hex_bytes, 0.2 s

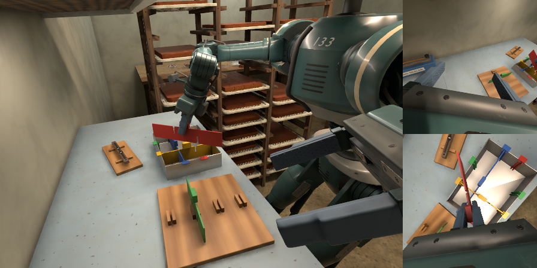R -72 300 631, -34 93 13, 38 1 93, 12. L 76 150 174, -89 44 15, 23 14 96, 110. Base. Camera 1261, -3 45 89, 100 6 0

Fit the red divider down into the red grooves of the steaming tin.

84F9208296EE7F4A8EFFF800800800800800800000800800800
